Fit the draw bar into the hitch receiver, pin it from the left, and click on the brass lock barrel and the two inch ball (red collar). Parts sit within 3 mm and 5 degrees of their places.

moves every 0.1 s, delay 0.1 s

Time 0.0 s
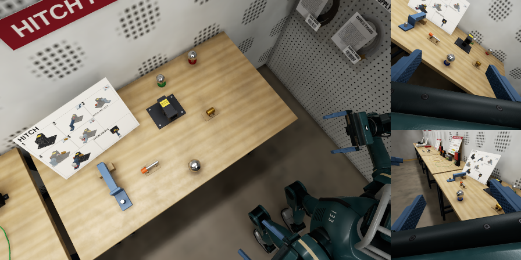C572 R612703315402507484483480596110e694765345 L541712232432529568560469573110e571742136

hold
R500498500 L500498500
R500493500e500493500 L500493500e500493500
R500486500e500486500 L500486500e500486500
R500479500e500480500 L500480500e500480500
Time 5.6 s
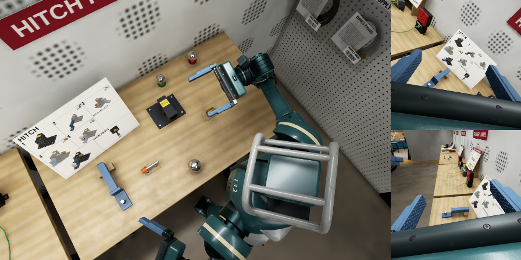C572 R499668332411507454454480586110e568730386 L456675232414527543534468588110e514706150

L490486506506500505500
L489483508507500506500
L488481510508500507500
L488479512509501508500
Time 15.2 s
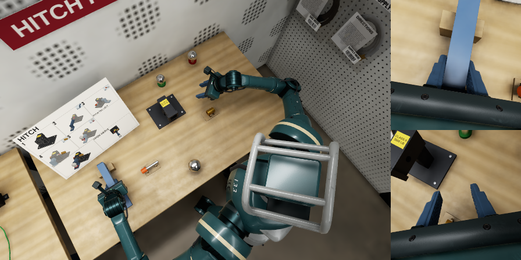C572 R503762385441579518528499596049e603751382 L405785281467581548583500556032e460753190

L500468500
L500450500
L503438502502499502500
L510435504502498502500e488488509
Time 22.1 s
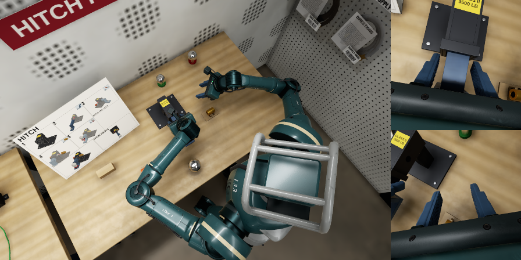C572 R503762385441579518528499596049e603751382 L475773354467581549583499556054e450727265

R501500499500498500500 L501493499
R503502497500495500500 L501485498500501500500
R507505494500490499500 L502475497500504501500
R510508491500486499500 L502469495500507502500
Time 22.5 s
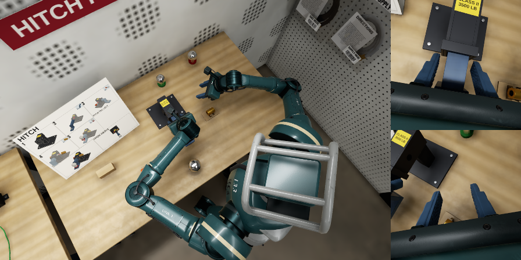C572 R503763385440579516525499597049e604750382 L475770353467581549583499556054e449726265

R511510489500483499500 L497472488500512502500
R512511489500481499500 L491481481499516503500
R511510489500481499500 L486492478499518503500
R511509489500481499500 L486498478500518503497
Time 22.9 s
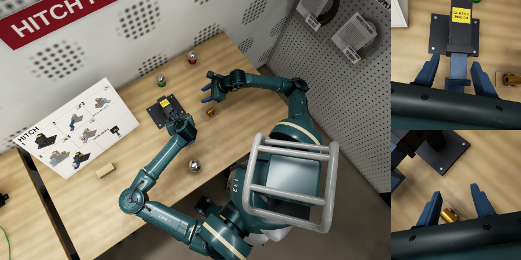C572 R508767380440580502502499600049e612748381 L474759348473580554591502542054e445720257

R511509490500481499500 L485503476500519503500
R510509491500480499500 L483505474500519503500e491498455
R510509491500480498500 L481506472500519503500
R510509491500481498500 L480506471500518503500
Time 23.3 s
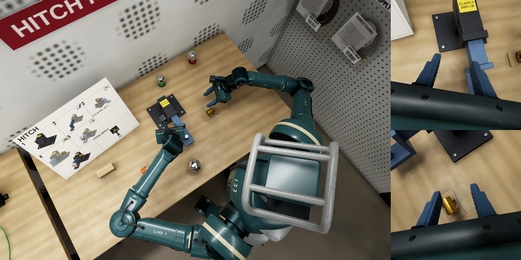C572 R513771376443581483471499596049e616746380 L466760337486579560599508513051e439720235

R512511490500483499500 L480507469499519503500
R513514489500485499500 L480507470499519503497
R510513492500489499500 L480507469500519504500
R505509495500493500500 L480507470500519504500
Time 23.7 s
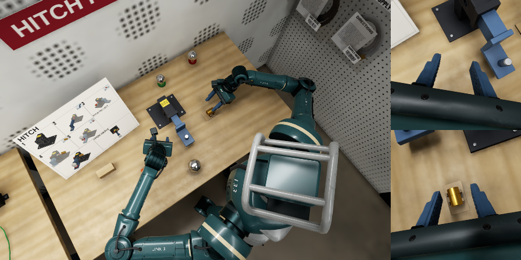C572 R518776371450582471449500586049e618746379 L458763325499579562598512486048e440720215

R501504498 L480507470500519503500
R500501500500499500500 L480506469500519503500
R500500500 L480506469500519504500
L480506470500519504500
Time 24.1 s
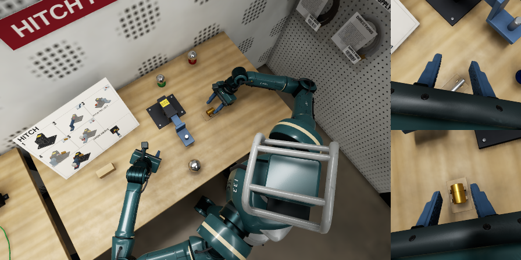C572 R518777371451581468445500584049e618747379 L449766312512579561590517461048e443720202

L482508471499519503500
L483508473499519503500
L486509477500519504500
L488510481500519504500
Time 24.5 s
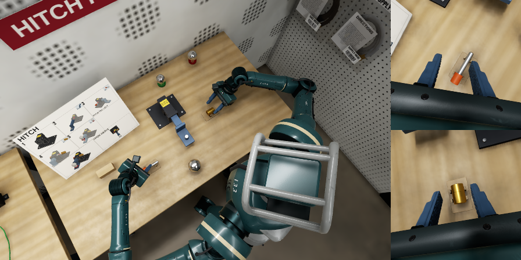C572 R518778371451581468445500584049e618747379 L441769300523580556576521438048e445721196

L491516484500517503500e500501500
L493520487500515503500
L496519492500511502500
L499513498500507501500
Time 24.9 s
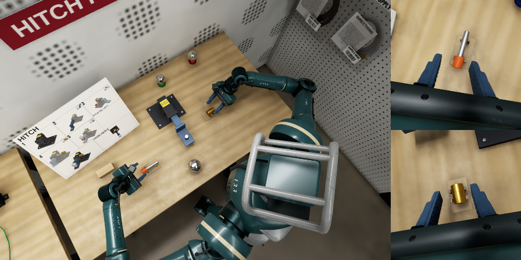C572 R518778371451581469445500584049e618747379 L438776294532581549558524422048e445723197

L501506501499504501500
L501502500
hold
hold
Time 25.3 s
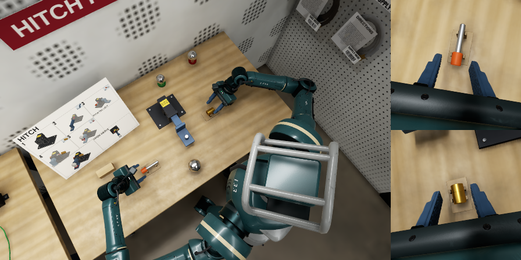C572 R518778371451581469445500584049e618747379 L438778294534582547554524419048e445723198

hold
R498505499500500500497 L500506502500499500496
R497511498 L500512504500499501492
R496517498500500499500 L500518505500499501500
R496519498501500499496 L500520505
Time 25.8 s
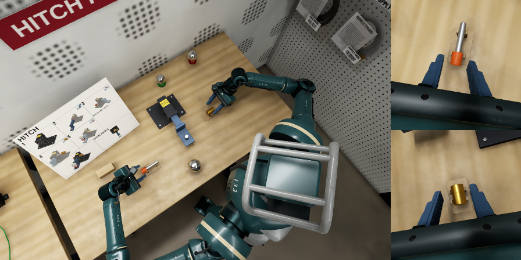C572 R517780370452582469445500584046e617748379 L438781294533582547555524420040e445725199

R497517499 L501519503
R499513500 L500515501
R500507500 L500508500500500501500
L500503500500500501497
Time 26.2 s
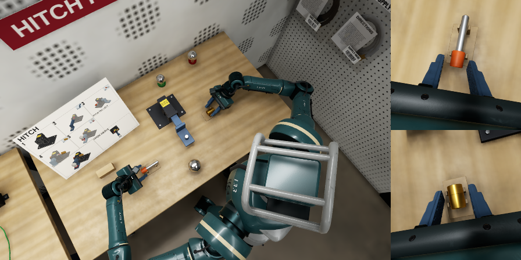C572 R517786370452582469445500584042e617750378 L438788295532582547555525420040e445727200

hold
R500500500500500500473 L500500499500500500474
hold
L500500500
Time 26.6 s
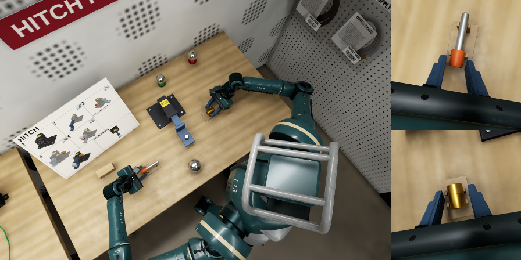C572 R517787370452582469445500584037e617751378 L438789295532582547555525420028e445727200

hold
hold
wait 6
L499500501
hold
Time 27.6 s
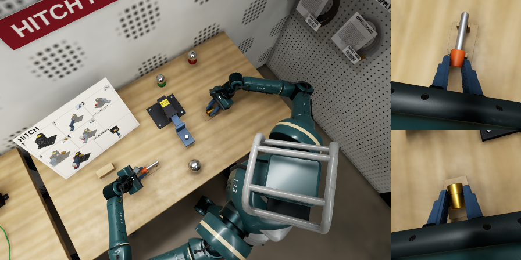C572 R517787370452582469445500584026e617751378 L438789295532582547555525420021e445727200

hold
hold
R500495500 L500494500
R499488501 L500487501
R496478501501499501500 L500476509
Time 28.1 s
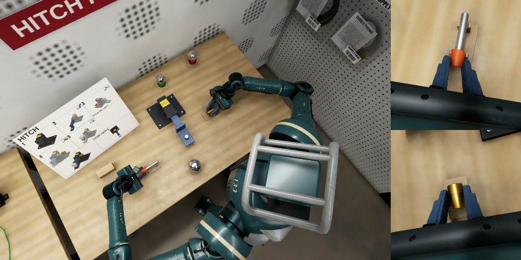C572 R516786370452582469445500584026e617750378 L438787296532582547554525420021e444726200

R490472502503499503500 L501471520
R475473505506500505500 L501475536501500500500
R460478508508500506500 L501483548
R453483509509500506500 L501488555501500500500e490498547
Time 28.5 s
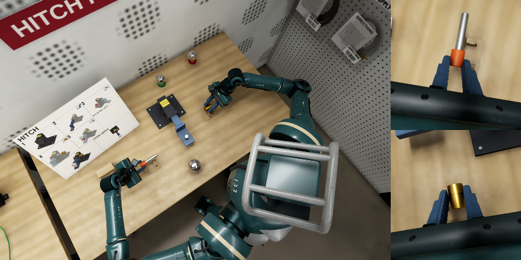C572 R512777371449582473445494583026e612750380 L438778304531582548555525420021e442725206

R453485509509500506500 L501489557501500501500e492495552
R460488507508500505500 L501490556
R468492506506500504500 L502491554
R475496504504500503500 L502493547
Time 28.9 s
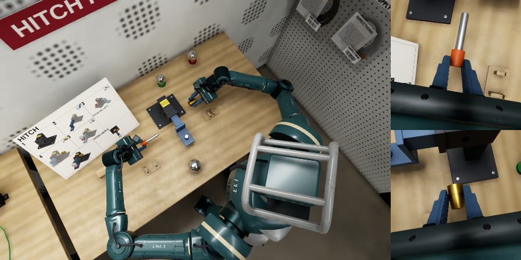C572 R491770375443581483446479581026e591753382 L439773330531582548554526420021e439724233

R478498502503500503500 L503495538502500501500
R482499501503500502500 L503497530
R487500500 L503498525
R493500500501501501500 L504499520
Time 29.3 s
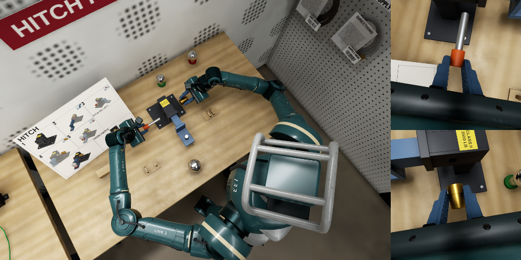C572 R483770376441579487446473580026e585753381 L440771345531582549554528420021e442724246

L504501515
L503501507
hold
L500500500
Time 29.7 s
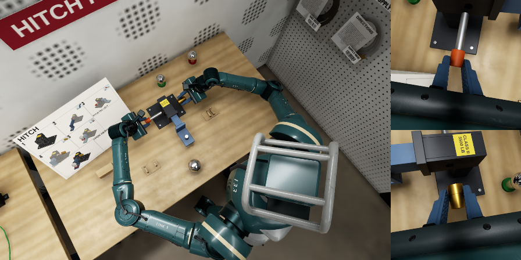C572 R481770376440579487447473580026e584753381 L442772350530582549554528421021e443724250

hold
hold
L503500501
L507501503
L510501505
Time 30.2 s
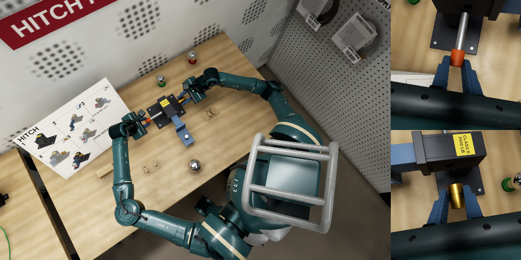C572 R481770376440579487447473580026e584753381 L442772350530582549554528421021e443724250

L510500506
L511499508501500499500
L517499512
L525499516
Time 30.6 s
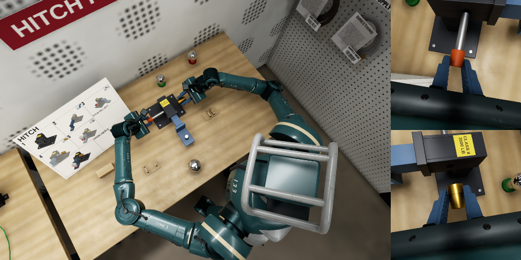C572 R481770376440579488447473580026e584753381 L444772351530582549554528421021e443724251

L532498520
L535498522
L534499522501502498500
L530498519
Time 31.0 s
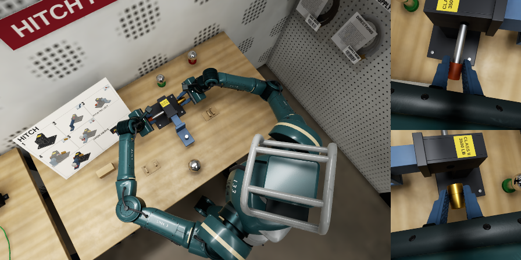C572 R481770375440579488447473580026e584753381 L449772355529582549555528421021e444724254

L527498515
L512499508
hold
hold
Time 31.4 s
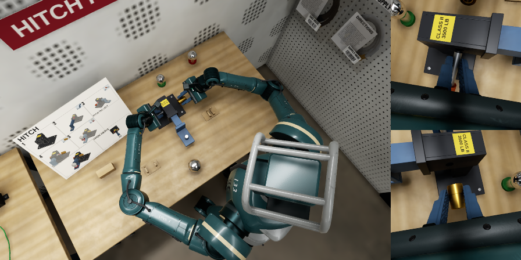C572 R482770376440579488447473580026e585753381 L458772361531581549554528420012e446724259

L500499500
L500500500500500500494
L500500500500500500494
L500500500500500500494
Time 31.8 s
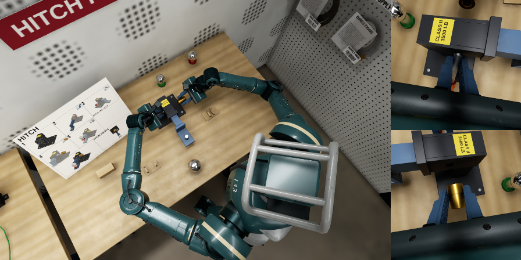C572 R481770376440579487447473580026e584753381 L458772361531581549554528420012e446724258

L497499498
L494499495
L492500490499500500500
L492502484497500500500
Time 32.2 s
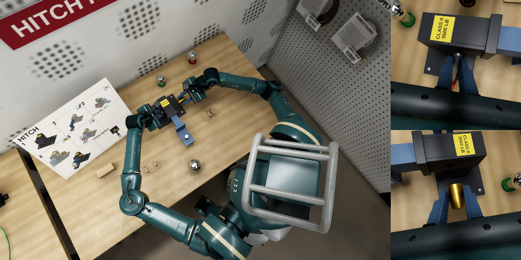C572 R481770376440579487447473580026e584753381 L456772359531581549554528420012e445724257

L493503476495499500500
L495504469493499500500
L496504465491499500500
L497505464490499500500
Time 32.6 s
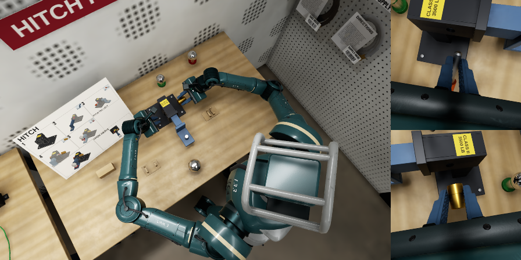C572 R481770376440579487447473580026e584753381 L453773349530585543555522419012e442723249

L497505464490499500500
L497505464491499500500
L497503471493500500500
L498503480494500500500
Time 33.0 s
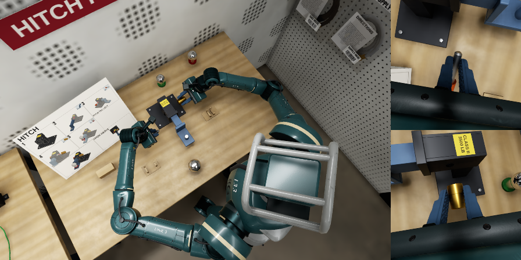C572 R481770376440579487447473580026e584753381 L452776334530590532556511418012e440721241

L499501490
L500500496
hold
hold
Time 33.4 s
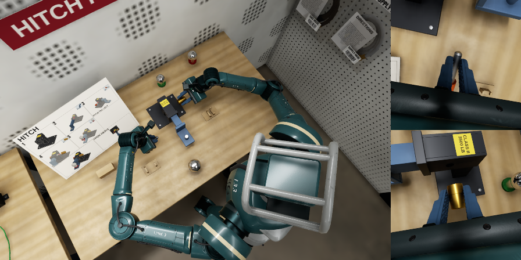C572 R481770376440579487447473580026e584753381 L451776330530591529556508418012e440720239

L500503501499500501500
L501507501497500503500
L501513501494499505500
L502517501492499507500
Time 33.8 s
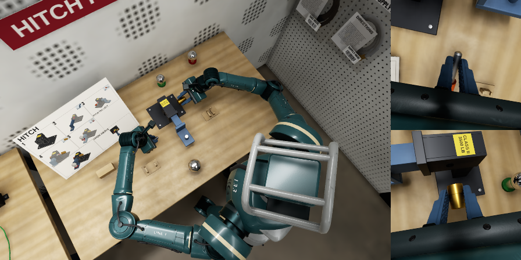C572 R481770376440579487447473580026e584753381 L452777330528592527556507417012e440721240

L502521501490499509500
L502521502490500509500
L501517501491500508500
L500513500494499506500
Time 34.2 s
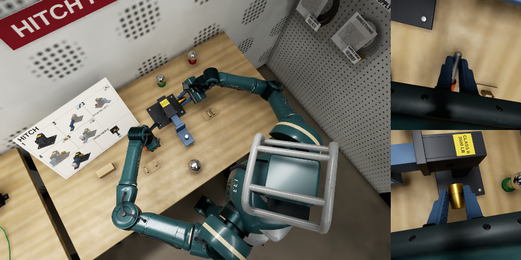C572 R481770376440579488447473580026e584753381 L452786331517597515556503417012e442720248

L500511500496499504500
L500512500497500503500
L500512499498500502500
L500511499499500502534
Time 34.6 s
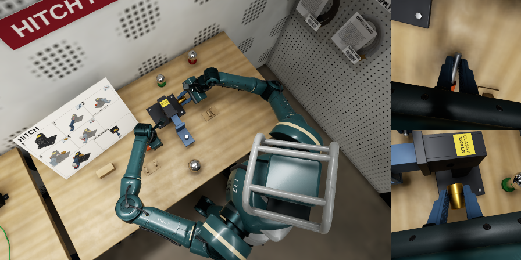C572 R481770376440579487447473580026e584753381 L453791331509599507557501418012e444721254

hold
hold
hold
hold
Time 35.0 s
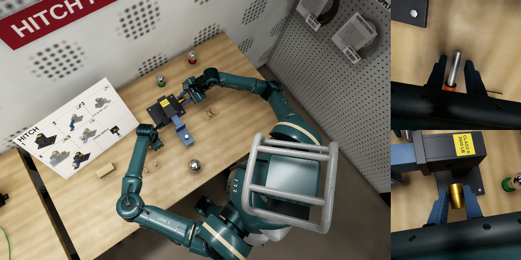C572 R481770376440579487447473580026e584753381 L452793331508599507557501418040e444721254

hold
L500499500
L500494500
L499488499500500499500
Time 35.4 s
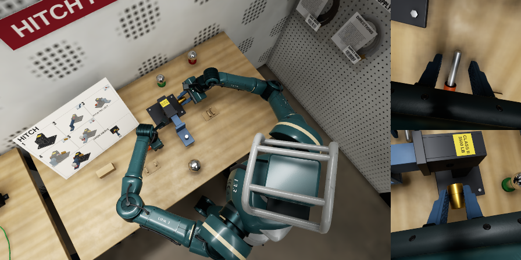C572 R481770376440579487447473580026e584753381 L453793331508599507557501418046e444721254

L494483496502500496500e496491489
L488482492506500492500
L483484488509500488500
L480488486510500485500
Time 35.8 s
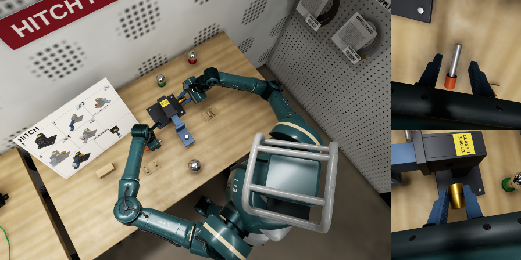C572 R481770376440579487447473580026e584753381 L449786329516598512557501418046e441719246

L480491486510500485500
L482492487509500487500
L487494490506500491500
L491496494504500494500
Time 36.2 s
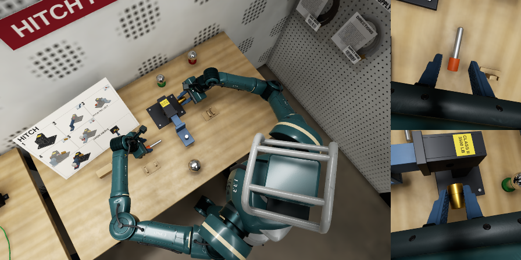C572 R481770376440579487447473580026e584753381 L441782323534591525557501418046e440723236

hold
hold
hold
L500500500
hold
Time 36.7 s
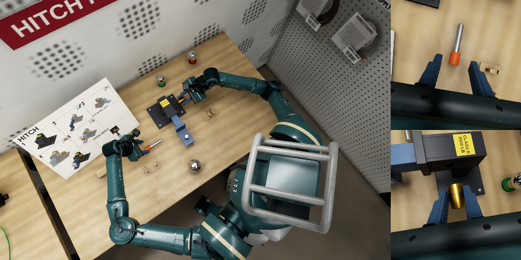C572 R481770376440579487447473580026e584753381 L440781322538589527557501418046e440724236

L501503501500500500497
L503508502
L504515502500500500495
L503519502
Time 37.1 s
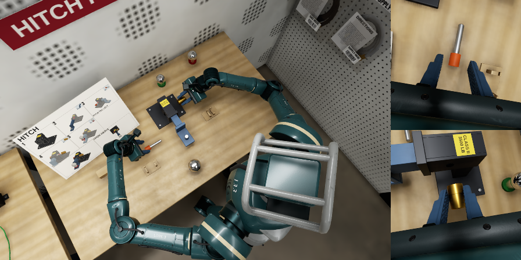C572 R481770376440579487447473580026e584753381 L441784323538589527557501418040e440725236

L503520502500499500500
L502517501
L501512500
hold
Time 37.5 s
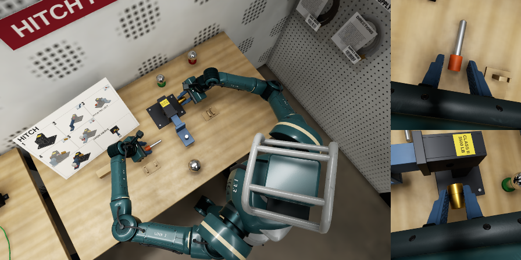C572 R481770376440579487447473580026e584753381 L442791323538589527558501418040e441728237

L500501500500500500497
L500500500500500500470
hold
hold
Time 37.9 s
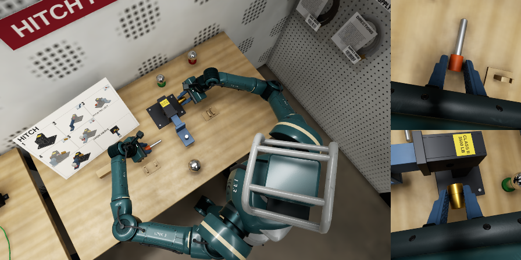C572 R481770376440579487447473580026e584753381 L441792323538589527558501418024e441729237

hold
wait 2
L500494500
L500487501
L500475505502500501500
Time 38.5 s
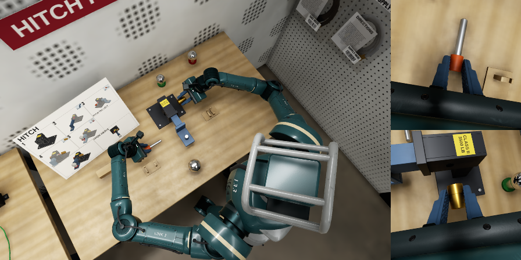C572 R481770376440579487447473580026e584753381 L441791323538589527558500418021e441728237

L500466512505501502500
L499464526509501503500
L500468538512501504500
L501475542513501504500
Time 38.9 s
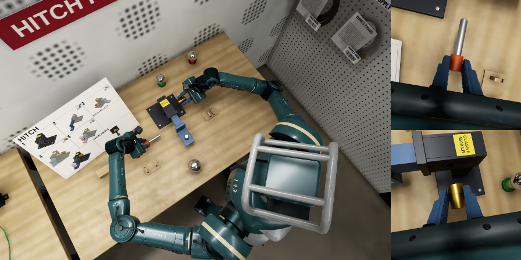C572 R481770376440579487447473580026e584753381 L441779329536588533557508418021e440724238

L502479538512501504500
L502486531508501503500e504495516
L503492524506500502500
L504497518504500501500
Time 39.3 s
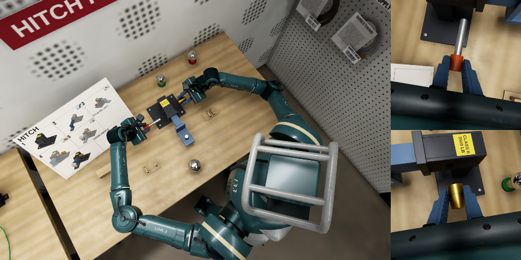C572 R481770376440579488447473580026e584753381 L442770346532583546554524420021e442722248

L505500514503500501500
L503500508
L501500503501500500500
hold
